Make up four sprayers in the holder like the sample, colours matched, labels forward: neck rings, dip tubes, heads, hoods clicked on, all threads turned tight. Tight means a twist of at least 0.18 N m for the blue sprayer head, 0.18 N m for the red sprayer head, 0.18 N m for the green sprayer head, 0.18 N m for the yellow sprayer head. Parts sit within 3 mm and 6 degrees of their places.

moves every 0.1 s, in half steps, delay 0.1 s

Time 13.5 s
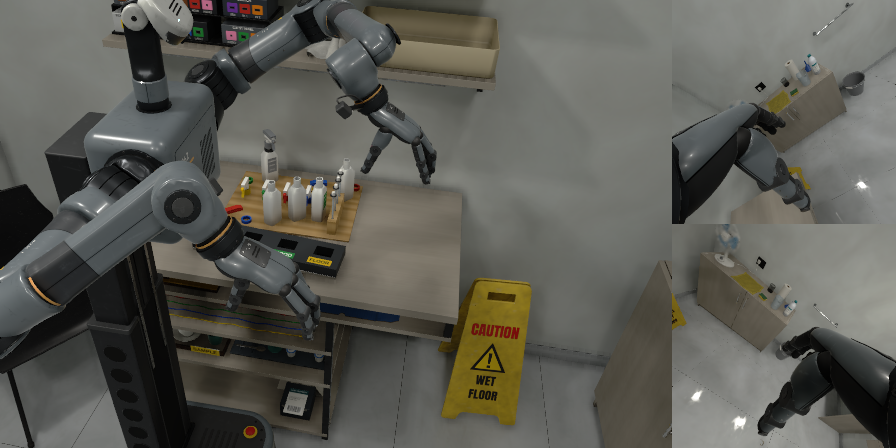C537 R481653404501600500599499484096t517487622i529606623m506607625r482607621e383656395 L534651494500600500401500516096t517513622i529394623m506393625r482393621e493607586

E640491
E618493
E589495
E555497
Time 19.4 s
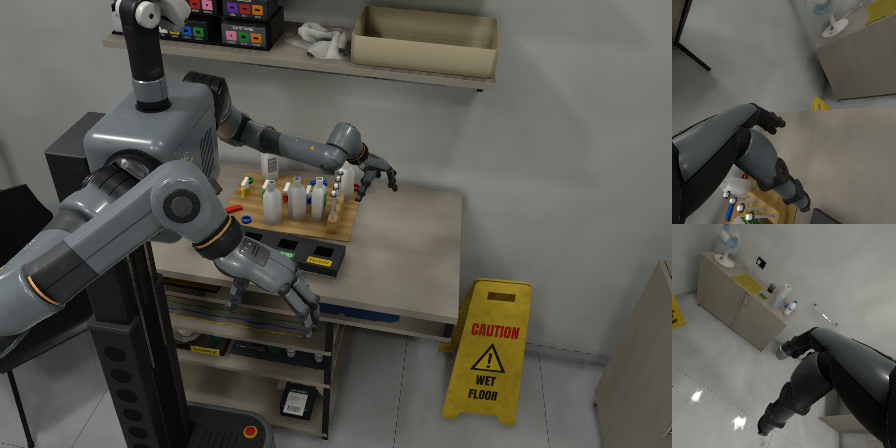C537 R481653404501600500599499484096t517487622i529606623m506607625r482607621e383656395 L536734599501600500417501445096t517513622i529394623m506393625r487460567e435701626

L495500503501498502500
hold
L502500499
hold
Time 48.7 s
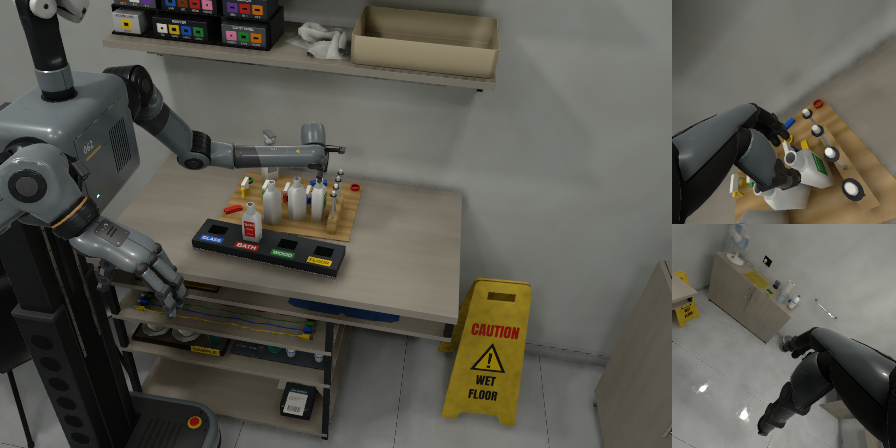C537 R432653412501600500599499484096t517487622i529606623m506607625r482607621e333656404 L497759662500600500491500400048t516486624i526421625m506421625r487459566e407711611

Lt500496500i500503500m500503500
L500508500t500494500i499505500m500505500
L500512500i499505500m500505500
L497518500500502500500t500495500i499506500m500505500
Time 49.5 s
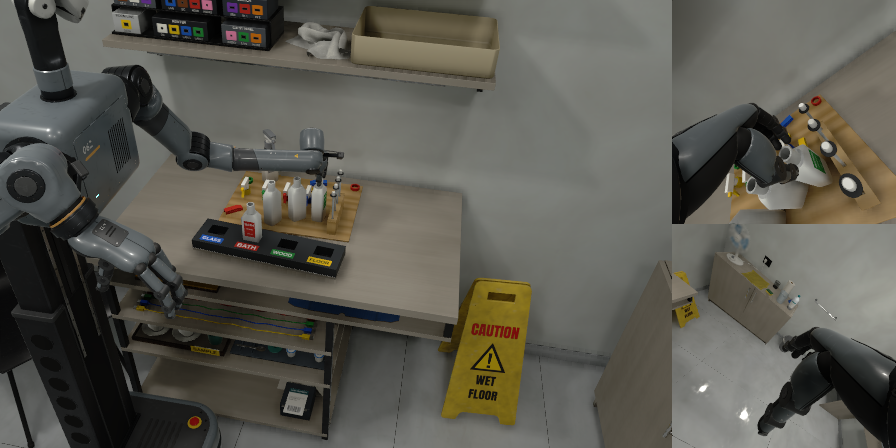C537 R432653412501600500599499484096t517487622i529606623m506607625r482607621e333656404 L496764661500600500490500401031t517477624i526431625m506430625r487459566e407712610

L500508500t500495500i499506500m500505500
Lt500495500i499506500m500505500
Lt500494500i499507500m500505500
Lt500499500i500502500m500506500
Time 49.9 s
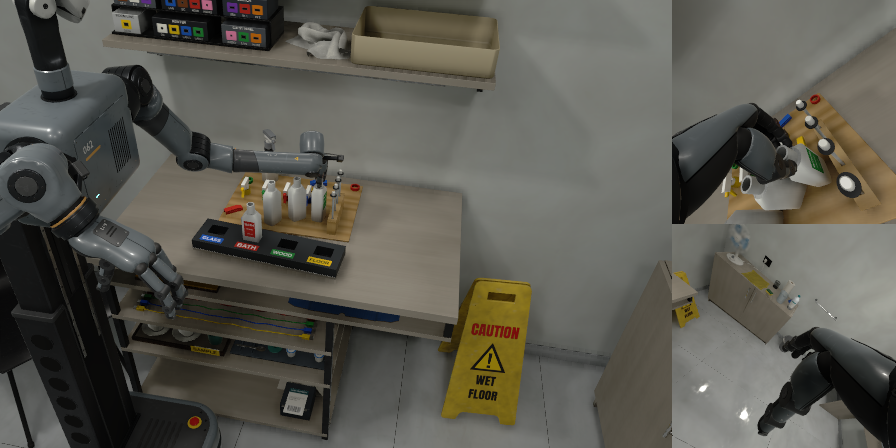C537 R432653412501600500599499484096t517487622i529606623m506607625r482607621e333656404 L496766661500600500490500401018t516472624i525438625m506436625r487459566e407712610

Lt501494498i500504498m500502499
Lt502486495i499507497m500504497r500500498
Lt502479493i499509496m500506496r500500497
Lt502481494i499509497m500507497
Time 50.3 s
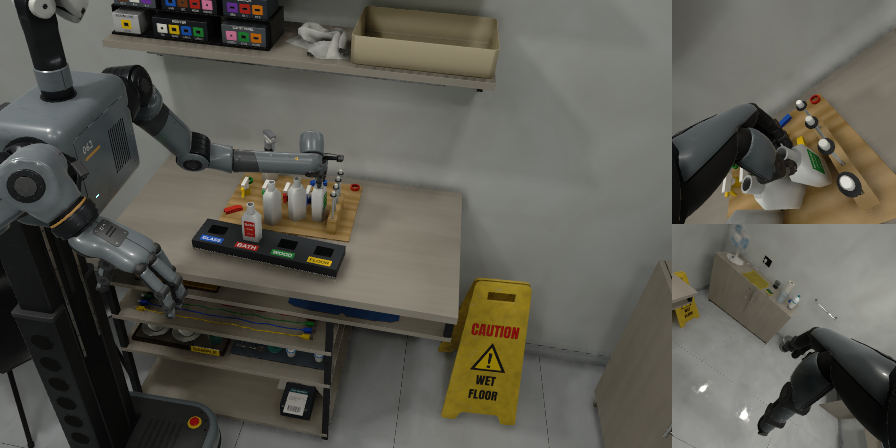C537 R432653412501600500599499484096t517487622i529606623m506607625r482607621e333656404 L496766661500600500490500401016t517471624i525439625m506438625r487459566e407712610

Li499510497m500508497r500500497
Lr500500497
hold
Lt503481494r500500497
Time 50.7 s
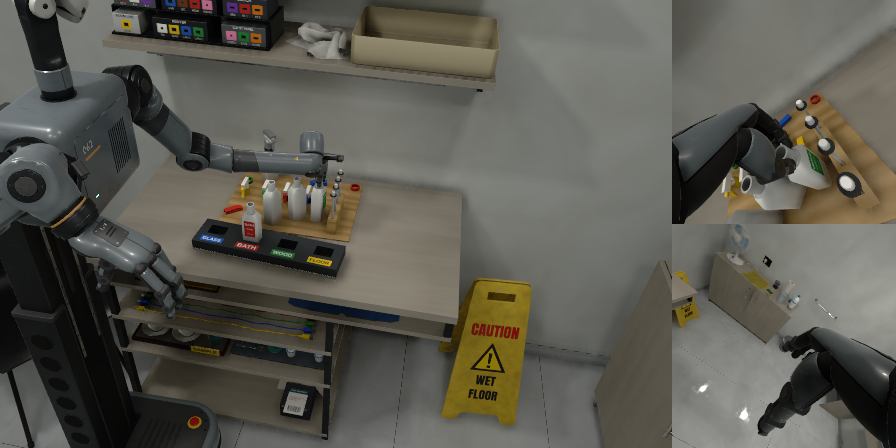C537 R432653412501600500599499484096t517487622i529606623m506607625r482607621e333656404 L496766661500600500490500401015t516470623i525439625m506437624r487459562e407712610

Li499511496
L500494500m500509496r500499497
L500470500t503480494e495498511
L499448496500504500500e488498514
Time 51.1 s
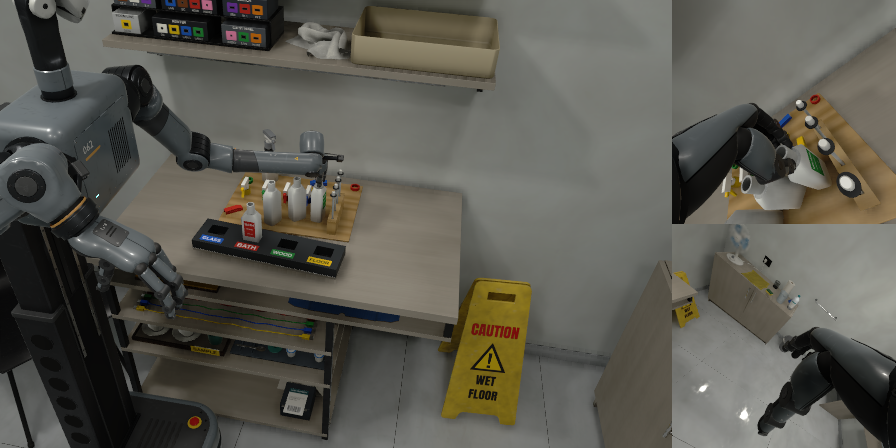C537 R432653412501600500599499484096t517487622i529606623m506607625r482607621e333656404 L496766661500600500490500401015t516470623i525439625m506437624r487459559e407712610

L493448483500516500500r500499498
L487460468500530500500
L484478460500538500500
L483488458500540500500
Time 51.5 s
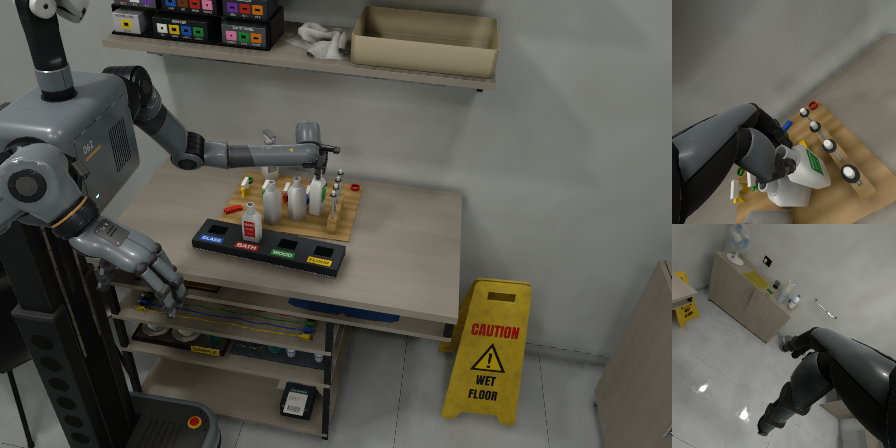C537 R432653412501600500599499484096t517487622i529606623m506607625r482607621e333656404 L495755657500600500475500403015t516470623i525439625m506438624r486458556e398714613

L483494458500540500500
L483496458500540500500
L481496457500538500500
L479494456500538500500
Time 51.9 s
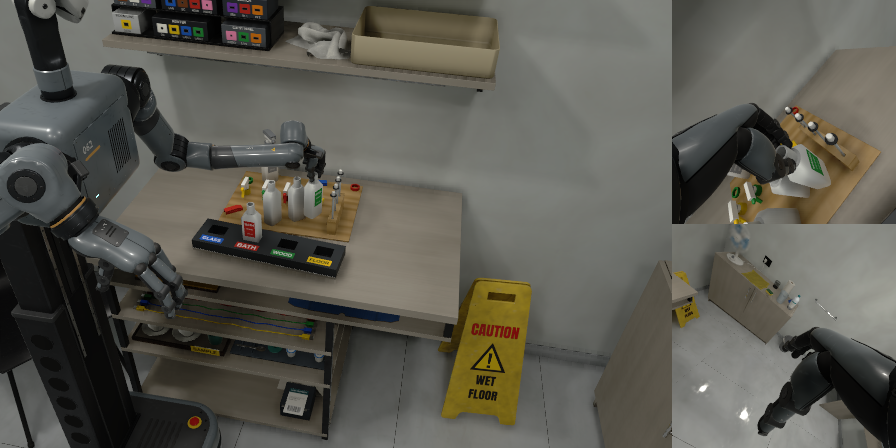C537 R432653412501600500599499484096t517487622i529606623m506607625r482607621e333656404 L491754648501600501447501415015t516470623i525439625m506438624r486458556e387716614

L477494455500538500500e447496516
L475492454500540500500e447492518
L475492454499540498500e448490517
L475494454499538498500
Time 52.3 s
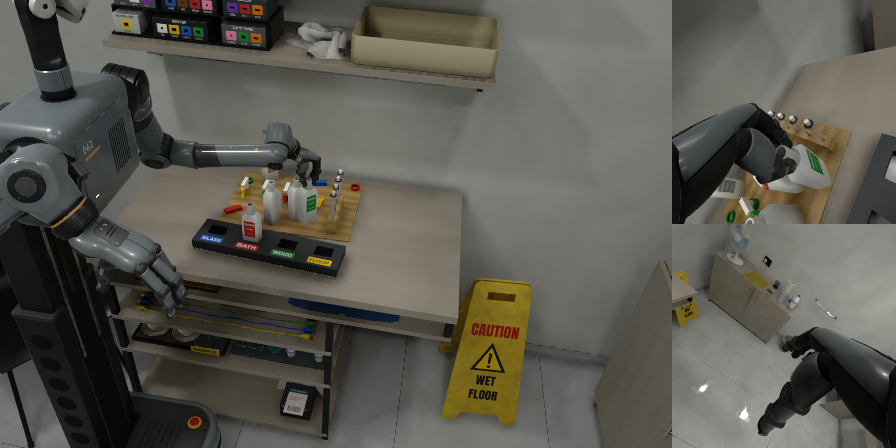C537 R432653412501600500599499484096t517487622i529606623m506607625r482607621e333656404 L486753639501600501428502431015t516470623i525439625m506438624r486458556e378715617

L475496454500538500500
L475496454500538500500
L473498455500538500500
L474502457498540501500
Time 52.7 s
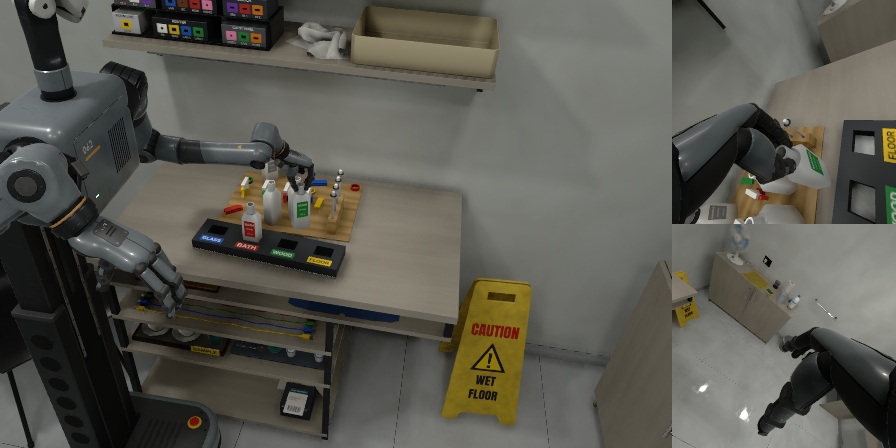C537 R432653412501600500599499484096t517487622i529606623m506607625r482607621e333656404 L481752629502600501411502454015t516470623i525439625m506438624r486458556e369712620

L477506460497540500500
L480508462499538498500
L480510462499538498500
L482512464500536500500
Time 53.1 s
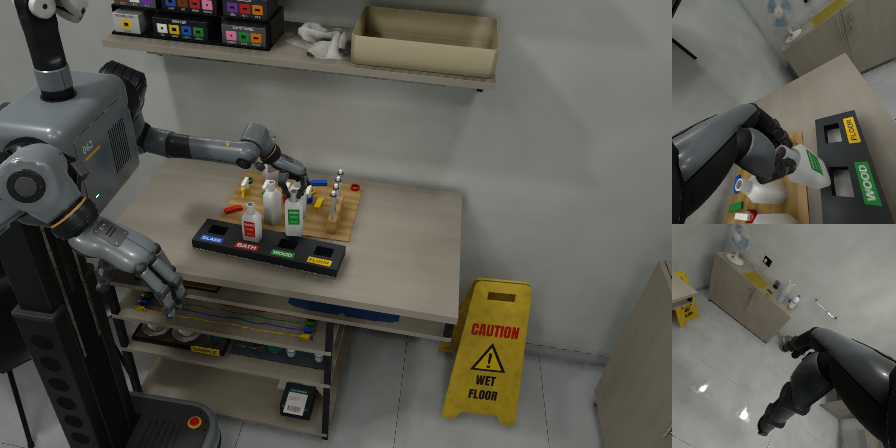C537 R432653412501600500599499484096t517487622i529606623m506607625r482607621e333656404 L475753619503600500401503486015t516470623i525439625m506438624r486458556e360706626

L485512472500530500500
L489512481500522500500
L495508489
hold
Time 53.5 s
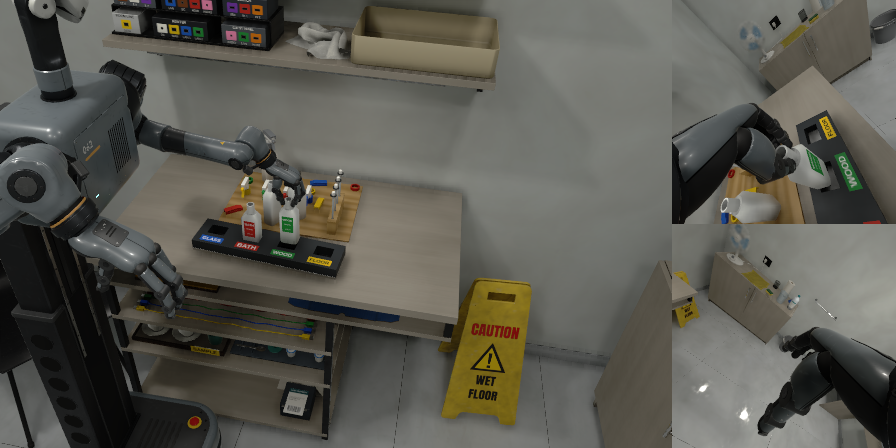C537 R432653412501600500599499484096t517487622i529606623m506607625r482607621e333656404 L473755614503600500400503505015t516470623i525439625m506438624r486458556e359703629

L500500500498500501500
hold
hold
hold
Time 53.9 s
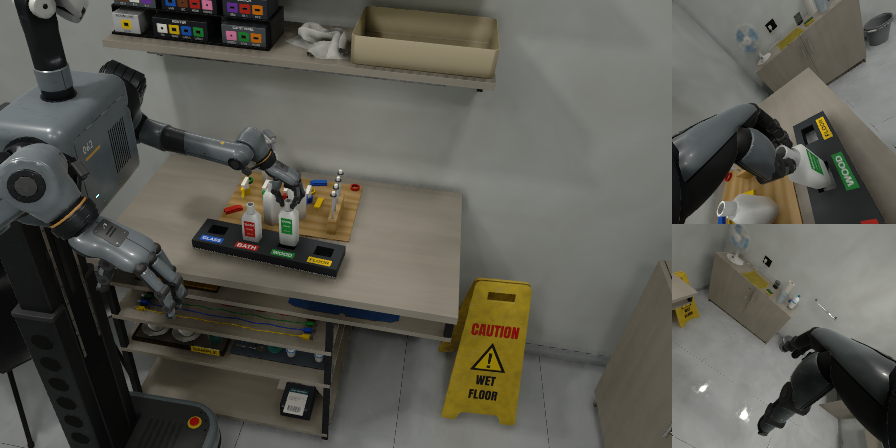C537 R432653412501600500599499484096t517487622i529606623m506607625r482607621e333656404 L472756613502600499400502506015t516470623i525439625m506438624r486458556e359703629

L496500498
L492502496498500501500
L494504495
hold
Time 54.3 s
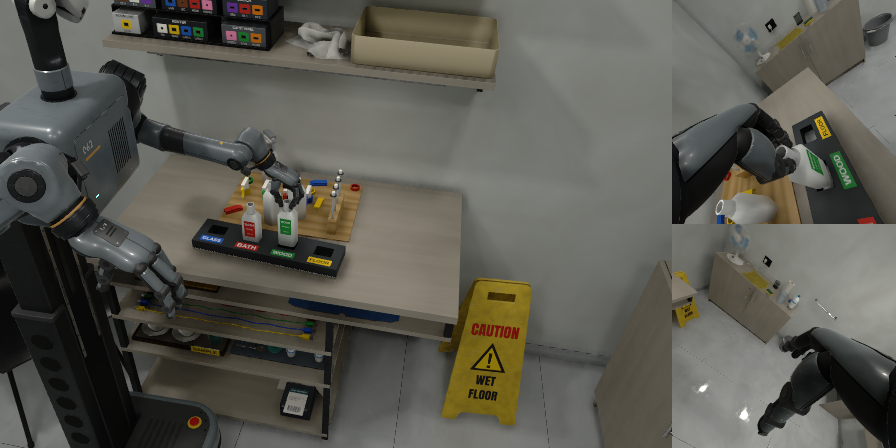C537 R432653412501600500599499484096t517487622i529606623m506607625r482607621e333656404 L471756613502600499400502506015t516470623i525439625m506438624r486458556e358703629

L499504498
L500506500
L500510500
L500510500
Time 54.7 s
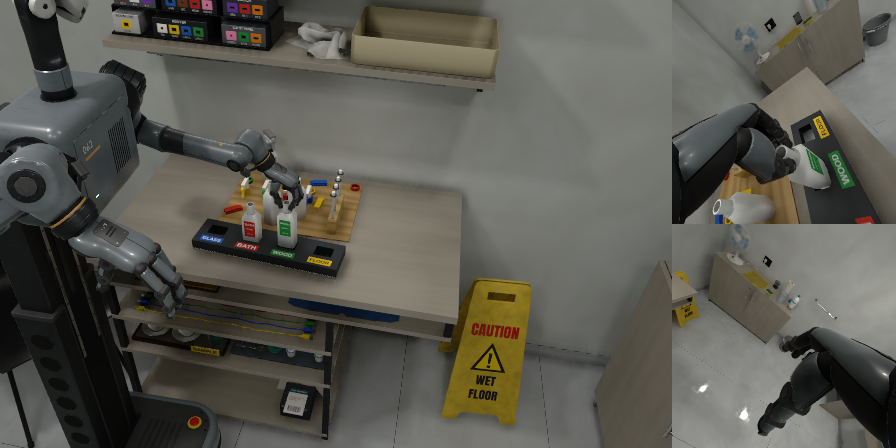C537 R432653412501600500599499484096t517487622i529606623m506607625r482607621e333656404 L471758612502600498400502506015t516470623i525439625m506438624r486458556e358703628

L498510501
L500510500
L500512500
L500512500
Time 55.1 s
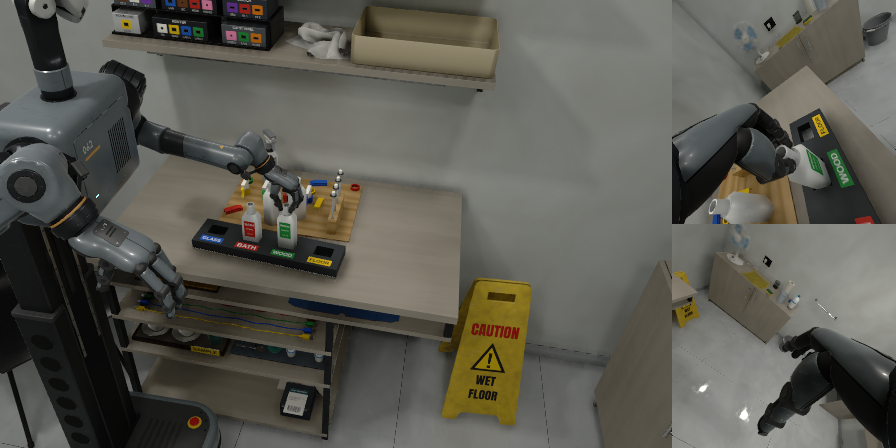C537 R432653412501600500599499484096t517487622i529606623m506607625r482607621e333656404 L471760612502600498400502506015t516470623i525439625m506438624r486458556e358704628

L500512500
L500510500
L500510500
L500510500
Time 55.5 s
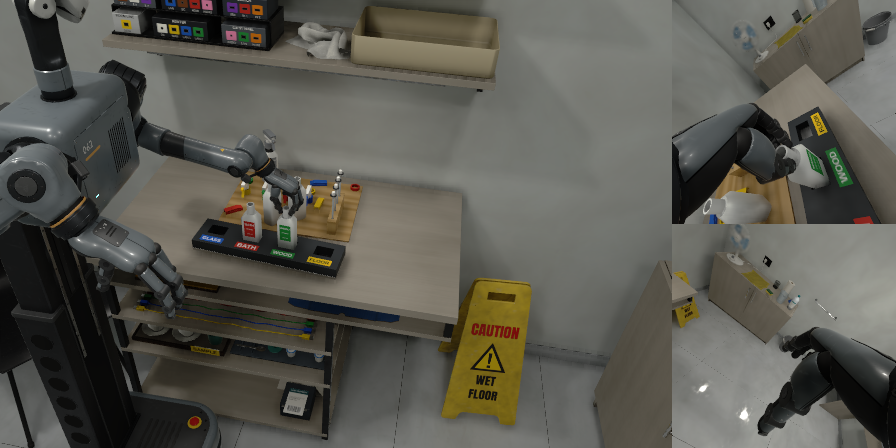C537 R432653412501600500599499484096t517487622i529606623m506607625r482607621e333656404 L471762612502600498400502506015t516470623i525439625m506438624r486458556e358704627

L500510500
L500510500
L500512500
L500512500
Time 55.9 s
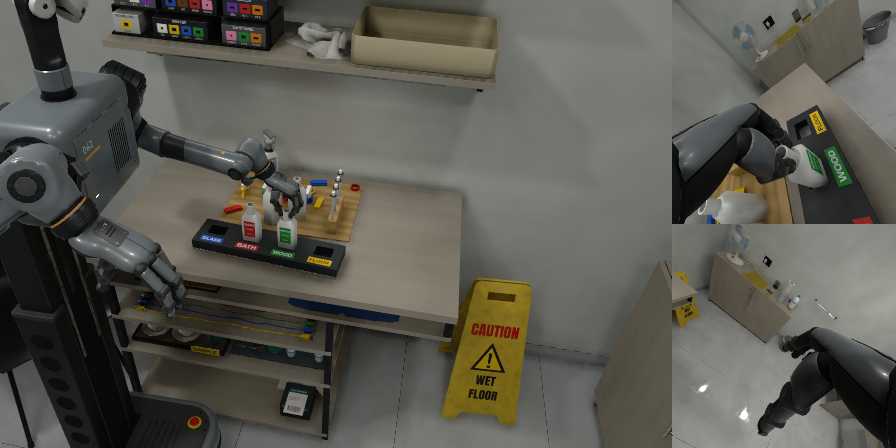C537 R432653412501600500599499484096t517487622i529606623m506607625r482607621e333656404 L471765612502600498400502506015t516470623i525439625m506438624r486458556e359705626

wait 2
Lt503482495i499510497m500508497
L500504500t501492498i500505499m500504499
Lt500501500i500499500m500499500
hold
Lt500501500i500498500m500498500
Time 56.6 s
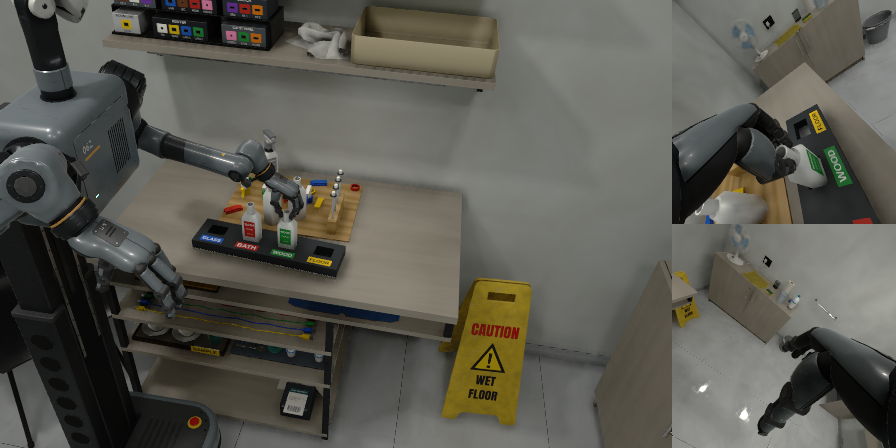C537 R432653412501600500599499484096t517487622i529606623m506607625r482607621e333656404 L471765612502600499400502506016t516471624i525439625m506437624r486458556e359705626

Lt500502500i500498500m500498500
Lt500504500i500496500m500496500
Lt500509500i501489500m500490500r500501505
Lt501513500i501485500m500486500r500502506
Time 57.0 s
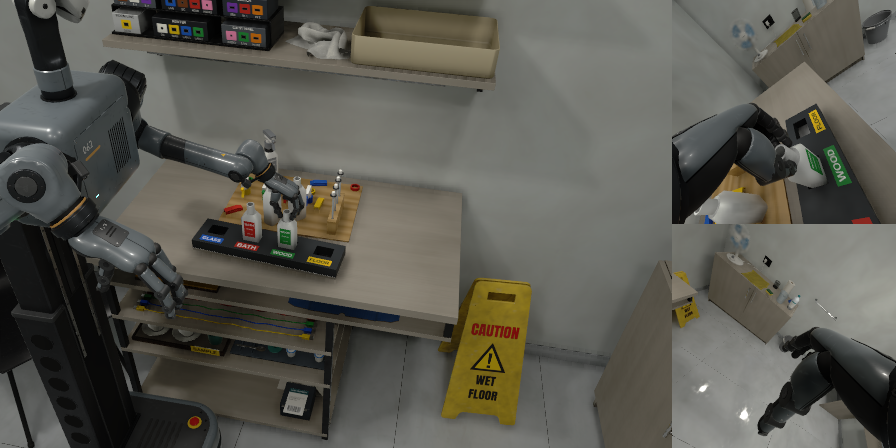C537 R432653412501600500599499484096t517487622i529606623m506607625r482607621e333656404 L471766612502600498400502506024t516474624i525435625m506433624r486458556e359706626

Lt501510500m500490500r500502507
Lr500501505
Lt500502500r500500504
Lm500499500r500500503
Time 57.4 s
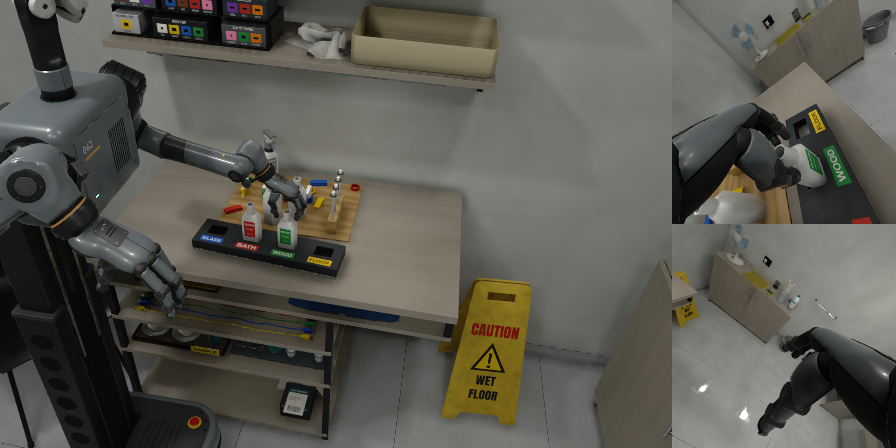C537 R432653412501600500599499484096t517487622i529606623m506607625r482607621e333656404 L471766612502600498400502506047t517485624i526421625m506422624r487460564e359706626

hold
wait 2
L498498501
L500480500
L500456500
